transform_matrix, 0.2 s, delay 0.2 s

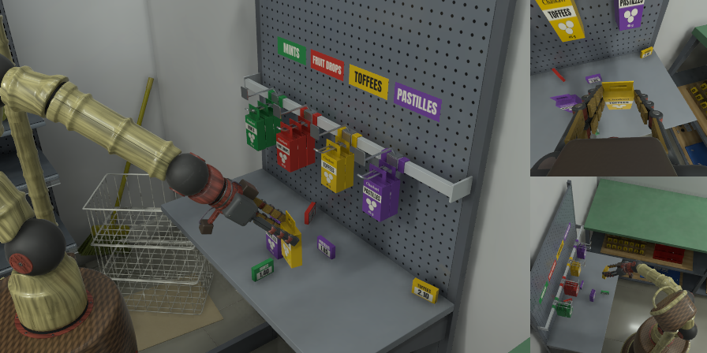R 589 20 191, 66 29 -69, 39 -92 -1, 57. Base. Camera 604 -994 924, -4 86 -51, 100 3 -4
matrix: 0.643 0.392 0.658 0.589 0.263 -0.920 0.290 0.020 0.719 -0.013 -0.695 0.191; gripper: 0.057
base: 0.000 0.000 0.000

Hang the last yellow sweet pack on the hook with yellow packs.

matrix: 0.608 0.499 0.617 0.613 0.341 -0.866 0.365 0.088 0.717 -0.012 -0.697 0.256; gripper: 0.055
